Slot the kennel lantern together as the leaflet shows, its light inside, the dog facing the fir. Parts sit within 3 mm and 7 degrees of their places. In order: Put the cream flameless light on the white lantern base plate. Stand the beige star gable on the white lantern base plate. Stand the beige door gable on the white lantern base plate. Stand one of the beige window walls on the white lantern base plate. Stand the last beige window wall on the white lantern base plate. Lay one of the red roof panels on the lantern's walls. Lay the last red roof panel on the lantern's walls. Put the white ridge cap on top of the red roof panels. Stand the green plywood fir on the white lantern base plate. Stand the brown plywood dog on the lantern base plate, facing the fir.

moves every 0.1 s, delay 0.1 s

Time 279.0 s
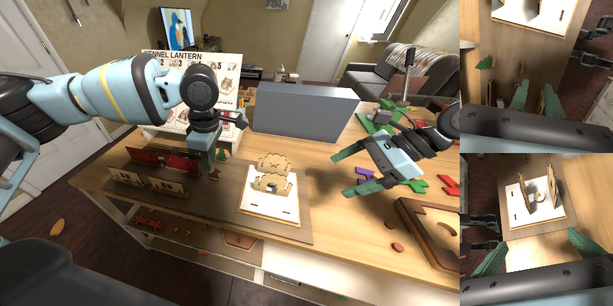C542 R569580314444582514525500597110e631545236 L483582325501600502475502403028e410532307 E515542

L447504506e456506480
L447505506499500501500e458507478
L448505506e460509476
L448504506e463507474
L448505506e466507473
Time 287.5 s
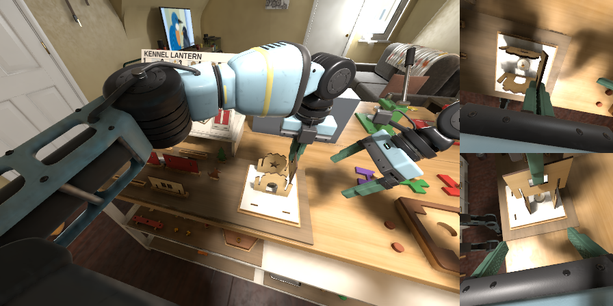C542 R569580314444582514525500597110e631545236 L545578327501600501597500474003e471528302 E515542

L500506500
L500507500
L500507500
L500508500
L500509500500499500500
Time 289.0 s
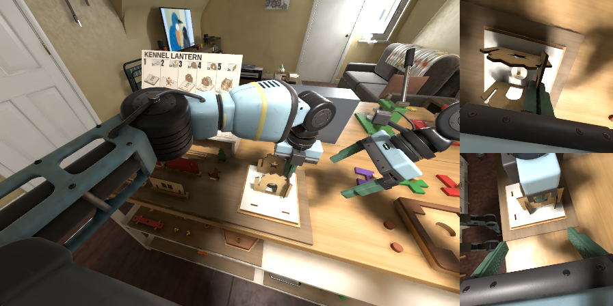C542 R570581314444582514525500597110e631546236 L545597327501600501597500475003e471537304 E515542

L500506500
L500505500
L500504500
L500503500
hold
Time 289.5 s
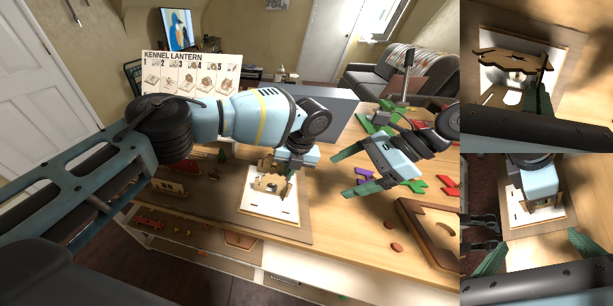C542 R570581314444582514525500597110e631546236 L545600327501600500597499475003e471539304 E515542

hold
L500500500
hold
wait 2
L500500500500500500514
L500500500500500500512
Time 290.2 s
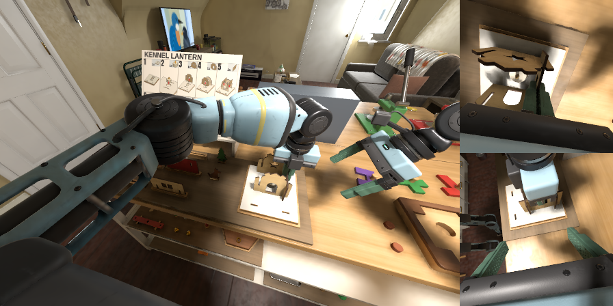C542 R569581314444582514525500597110e631546236 L545600327501600500597500475004e471539304 E515542

hold
hold
L500498500
L500494500
L500487500
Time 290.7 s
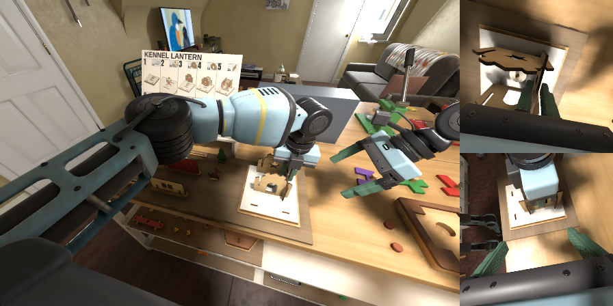C542 R570581314444582514525500597110e631546236 L545599327501600500597500475015e471539304 E515542

L500478500
L496470500500502501500
L488464500500506500500
L479466500500510500513e478480506
L470480499500514500500e468484509
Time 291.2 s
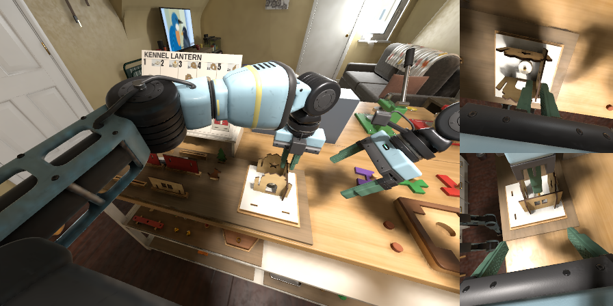C542 R569581314444582514525500597110e631546236 L540583327500600501594500467021e465530305 E515542

L464493498500517500500
L462500499500518500500
L462503499499518501500
L462505498499518501500
L463505498500518500500e462500504
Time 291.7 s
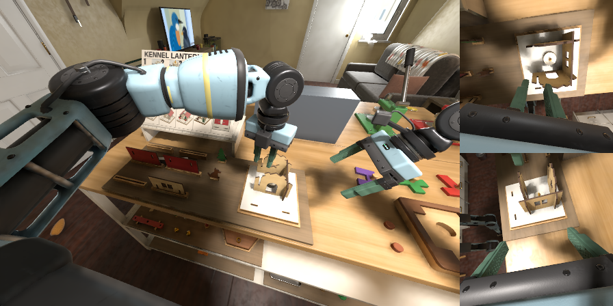C542 R569581314444582514525500597110e631546236 L522582326500600501580500440028e448528310 E515542

L463504499500517500500
L462503499499517501500
L462504498499518501500
L463504498500518500500
L462504499500518500500
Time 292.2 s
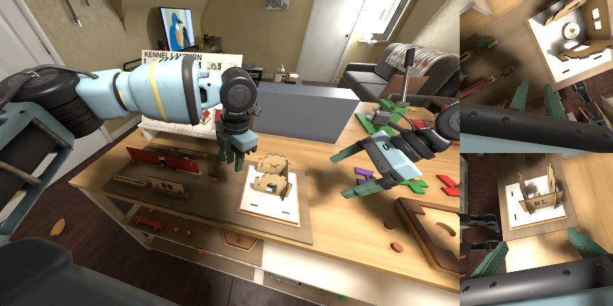C542 R569581314444582514525500597110e631546236 L501584325500600501556500417028e427530310 E515542

L462505499500518501500e464502493
L462505499499518501500
L463504498499518500500
L463504498500517500500
L462503499500517501500
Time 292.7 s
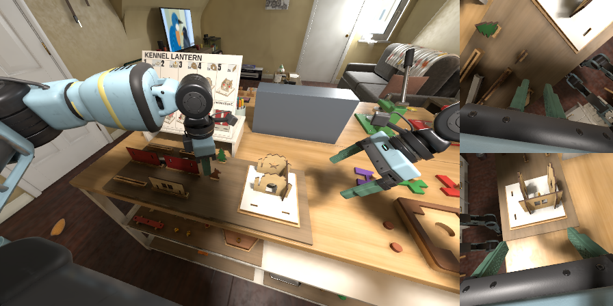C542 R570581314444582514525500597110e631546236 L480587324501600500524500403028e407533306 E515542

L463503499500518501500
L463504499500518500500
Re500500501 L463504499500517500500e469503482
L463504499499517501500
L467504498499516501500
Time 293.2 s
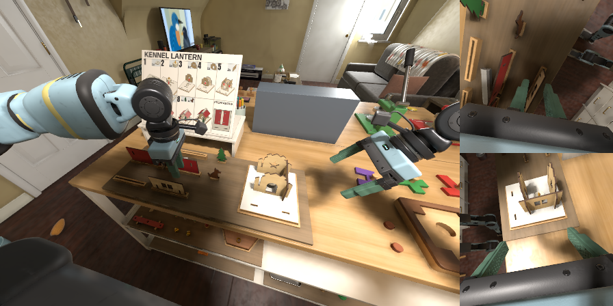C542 R569581314444582514525500597110e631545236 L460588323500600501491501400028e388536297 E515542

L473506499500513500500
L483509500500508500500
L491510500500504500500
L497508500
L499504500
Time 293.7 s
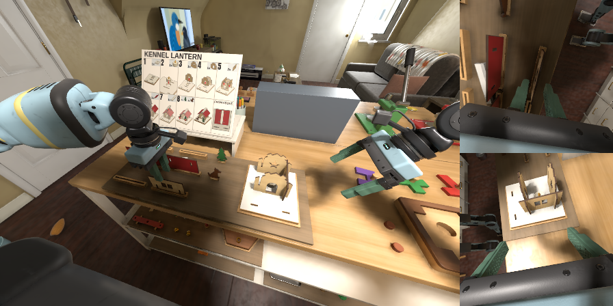C542 R569581314444582514525500597110e631545236 L449592323500600500474501403028e379539290 E515542

L500501500500500501500
hold
hold
L500505500
L499510499500500499500
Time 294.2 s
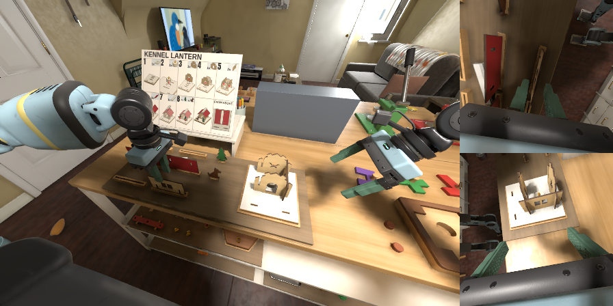C542 R569581314444582514525500597110e631545236 L449593323499600501474500403028e379539290 E515542

L499516499
L500519499
L500518499500499500500
L500514500e500502500
L500509500
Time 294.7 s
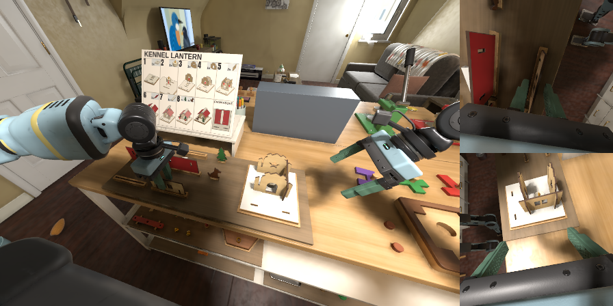C542 R569581314444582514525500597110e631545236 L449602322500600500475500403028e378543290 E515542

L500505500
hold
hold
L500500500500500500472
hold
hold
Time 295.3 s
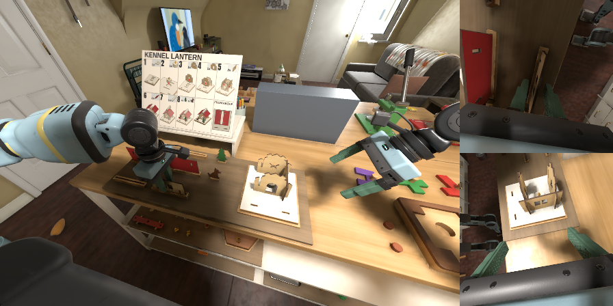C542 R570581314444582514525500597110e631545236 L449604323500600500475500403028e379544290 E515542

hold
hold
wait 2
L500497500
L500494500
L500490500
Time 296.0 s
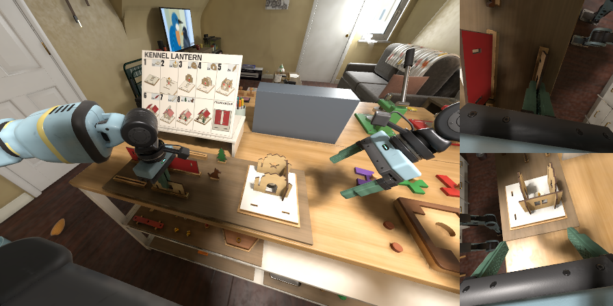C542 R570581314444582514525500597110e631545236 L449604323500600500475500403003e379543290 E515542

L500487500
L500488500
L500492500
L500495500
L500497500
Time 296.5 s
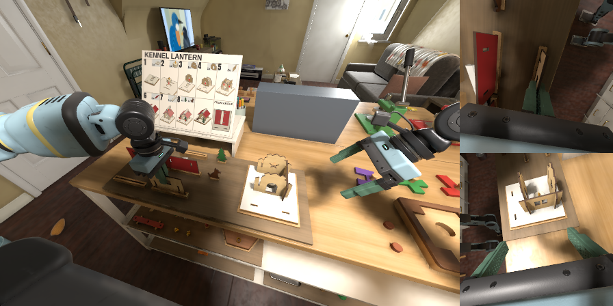C542 R570581314444582514525500597110e631545236 L449598323500600500475501403003e378542290 E515542

hold
hold
hold
L502493501500499500500
L505487501500497500500
L514485502500492500500
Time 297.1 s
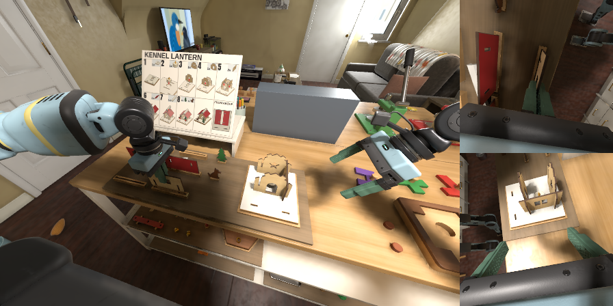C542 R570581314444582514525500597110e631545236 L450596323500600500476501403003e379541291 E515542

L523486503500487500500
L528488503500484500500e522490517
L531491503500483500500e525490516
L532492504500482500500e528491517
L532493504500481500500
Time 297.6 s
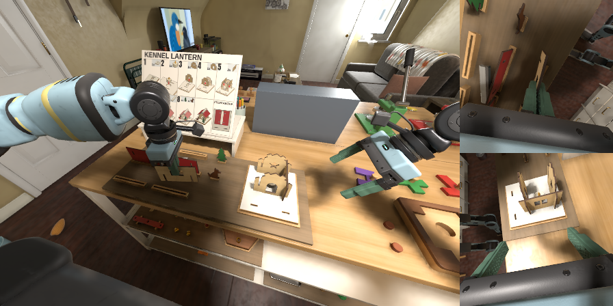C542 R570581314444582514525500597110e631545236 L462589324500600500499500400003e388537298 E515542

L532493503500481500500
L531493503500482499500
L531493503501482499500
L531493504500482500500
L531493504500482500500e530492509
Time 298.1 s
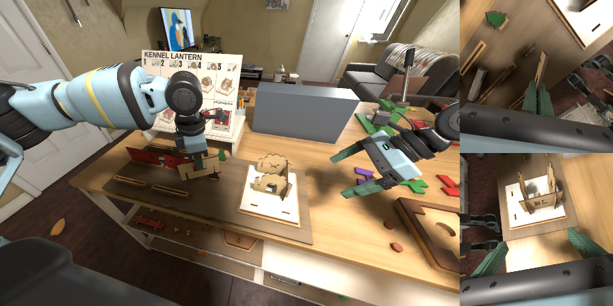C542 R569581314444582514525500597110e631545236 L479585326501600501534500406003e404533305 E515542

L532493504500481500500e530489507
L532493503500481500500
L532493503500482500500
L531493504501482499500
L531493504501482499500
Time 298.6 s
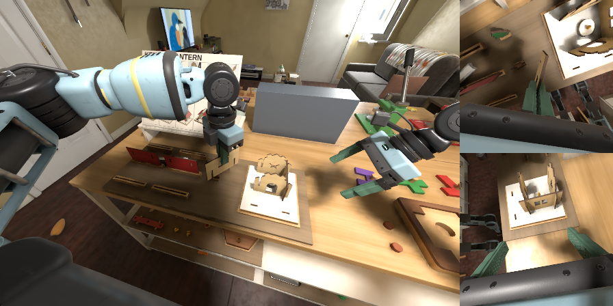C542 R570581314444582514525500597110e631545236 L497582328500600500565500424003e421530310 E515542

L531493504500482500500
L531493504500482500500
L532493504500481500500
L532493503500482500500e532493496
L529494503501484499500e530494496
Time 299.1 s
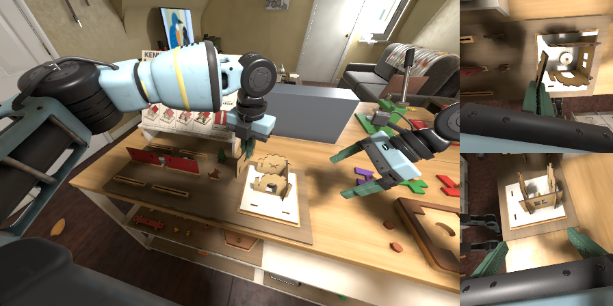C542 R570581314444582514525500597110e631545236 L514578330500600500588500452003e439528310 E515542

L525496503501485499500e527496496
L517502502500489500500
L510507501500494500500
L505508501
L501504501500499500500
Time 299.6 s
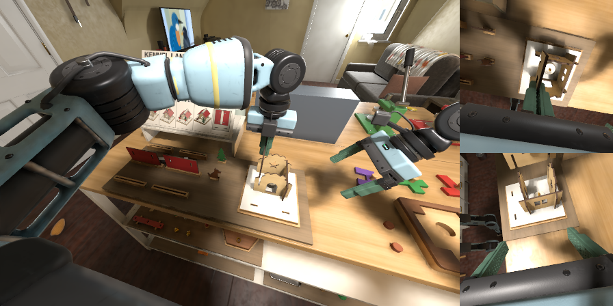C542 R569581314444582514525500597110e631545236 L526578332500600500596500473003e452527309 E515542

L500502500
hold
hold
hold
L500501500
L499503501501499500500
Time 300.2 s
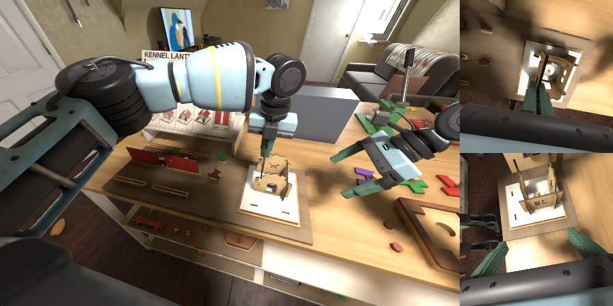C542 R569581314444582514525500597110e631545236 L526579332500600500597500474003e452527309 E515542

L499506501
L500506500
L500507500
L500507500
L500508500
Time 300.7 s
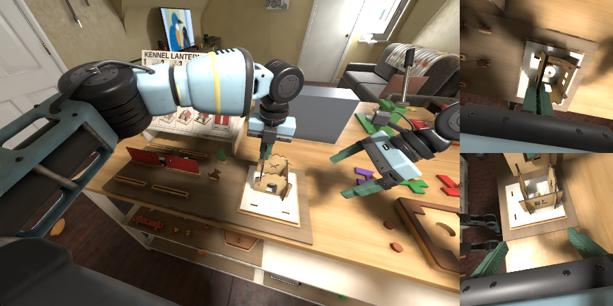C542 R570581314444582514525500597110e631545236 L526582332500600501597500475003e451528309 E515542

L500509500
L500512500
L500514500
L500514500
L500514500
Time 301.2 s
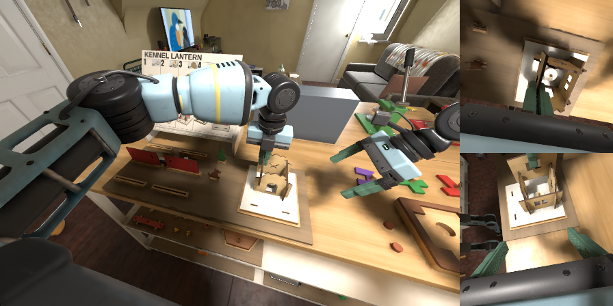C542 R570581314444582514525500597110e631545236 L526588332500600501597500475003e451532310 E515542

L500514500
L500514500
L500514500e501505501
L500514500e500502500
L500511500e500502500
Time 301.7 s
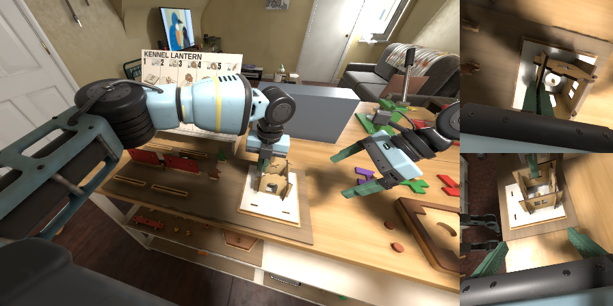C542 R569580314444582514525500597110e631545236 L526596332500600501597500475003e451535310 E515542

L500507500e499503500
L500508499
L500505500
L500504500
L500502500
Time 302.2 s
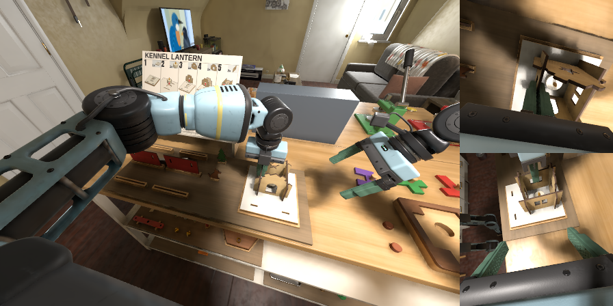C542 R570582314444582514525500597110e631546236 L526601332500600501597500475003e451538311 E515542

hold
hold
L500500500
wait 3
L500500500500500500514
L500500500500500500512
hold
hold
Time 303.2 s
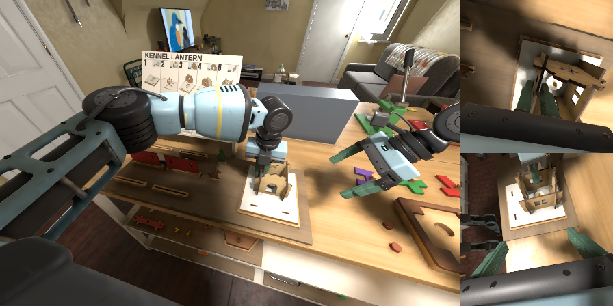C542 R570582314444582514525500597110e631546236 L526601332500600501597500475015e451538311 E515542

L500498500
L500493500
L500485500
L499476500
L492473502501503499500
L477478506502508497500
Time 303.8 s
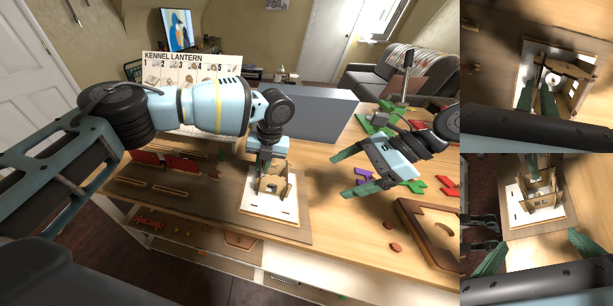C542 R570582314444582514525500597110e631546236 L526594332500600501597500475015e451535310 E515542

L462487510503512495513e454493504
L453495512503515494500e444498502
L450499513504517493500e439502498
L450501513504517493500
R501497500500500500460 L450500512504517494500
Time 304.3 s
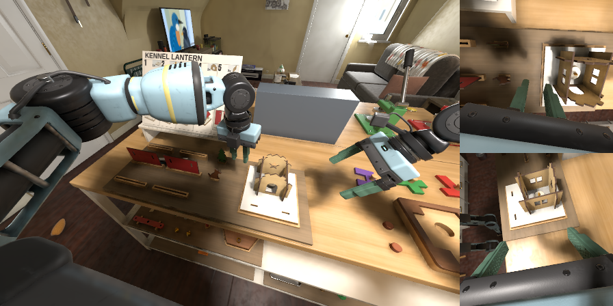C542 R570582314444582514525500597110e631546236 L503588338512599507586493450028e419533310 E515542

R502491499500500500460 L449501512503517494500
R496486501500500500460 L450501512503517494500e448508482
R482485505500500500460 L450501512504517494500
R466489510501500500460 L449500513504517493500
R455497514501500500465 L449501513503517493500
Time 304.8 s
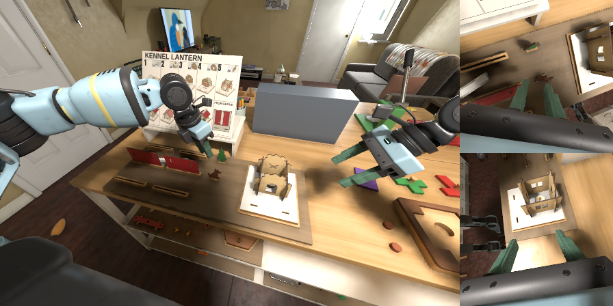C542 R567577315444582514525500597063e630544238 L478588344525597508567489426028e396538302 E515542

R450504515e479497531 L450501512504517494500
R448507515500500501500e476497532 L449501512504517494500
R448506514e474498531 L450500512504517493500
R448506514501500501500e472500530 L449501511504517493500
R448506515e470501529 L449500511504517494500
